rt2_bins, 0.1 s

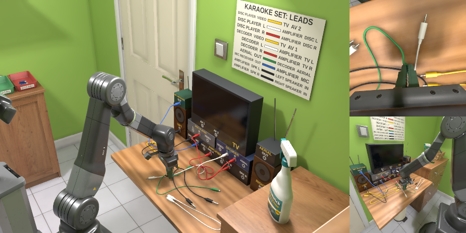R 519 -35 823, 10 -4 -99, 40 92 0, 3. Base. Camera -393 -850 1822, 66 57 -49, 65 -76 -1

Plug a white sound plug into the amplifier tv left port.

0 125 125 128 128 128 137 254 128 128 128
